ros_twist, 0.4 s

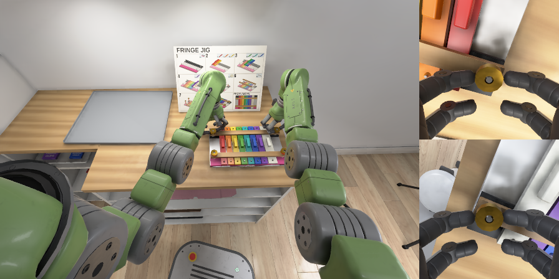R 684 -141 36, 0 0 -100, -65 76 0, 27, tips 19 -22 131, 18 22 131, -18 21 130, -18 -21 130. L 610 131 35, 0 0 -100, -53 85 0, 28, tips 19 22 131, 18 -22 131, -18 -22 131, -18 21 130. Base. Camera 107 17 662, 57 14 -81, 24 -97 0

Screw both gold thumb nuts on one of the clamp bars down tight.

right_twist: {linear: {x: -0.035, y: 0.013, z: 0.001}, angular: {x: 0.00, y: 0.00, z: 2.13}}
right_gripper: {position: 0.027}
right_thumb: {thumb_x: 0.000, thumb_y: 0.000, thumb_z: 0.000}
right_index: {index_x: 0.000, index_y: -0.001, index_z: -0.003}
right_middle: {middle_x: 0.000, middle_y: 0.000, middle_z: 0.000}
right_ring: {ring_x: 0.000, ring_y: 0.000, ring_z: 0.000}
left_twist: {linear: {x: -0.034, y: 0.018, z: 0.000}, angular: {x: -0.01, y: 0.00, z: 2.16}}
left_gripper: {position: 0.028}
left_thumb: {thumb_x: 0.000, thumb_y: 0.000, thumb_z: 0.000}
left_index: {index_x: 0.000, index_y: 0.000, index_z: 0.000}
left_middle: {middle_x: 0.000, middle_y: 0.000, middle_z: 0.000}
left_ring: {ring_x: 0.000, ring_y: 0.000, ring_z: 0.000}
cmd_vel: {linear: {x: 0.000, y: 0.000}, angular: {z: 0.000}}
